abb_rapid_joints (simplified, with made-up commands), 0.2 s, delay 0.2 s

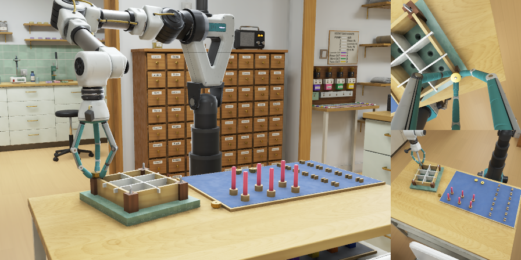R joints 36 96 -61 100 90 -63 156, 362 -660 838, 0 0 -100, -87 -49 0, 22, tips 0 -18 198, 15 9 198, -15 9 199. Torso joints 385. Base. Camera 1464 -1134 1145, -80 58 -16, 59 81 0
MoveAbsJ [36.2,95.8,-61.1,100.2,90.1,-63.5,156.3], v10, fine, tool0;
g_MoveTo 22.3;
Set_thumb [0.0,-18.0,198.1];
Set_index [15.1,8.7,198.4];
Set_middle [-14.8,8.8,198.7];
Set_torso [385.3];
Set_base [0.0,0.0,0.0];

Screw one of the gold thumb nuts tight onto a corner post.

MoveAbsJ [36.0,95.6,-60.7,100.0,90.2,-63.8,138.6], v10, fine, tool0;
g_MoveTo 27.4;
Set_thumb [0.0,-19.9,198.1];
Set_index [16.7,9.9,198.7];
Set_middle [-17.7,10.6,198.5];
Set_base [0.0,0.1,0.0];
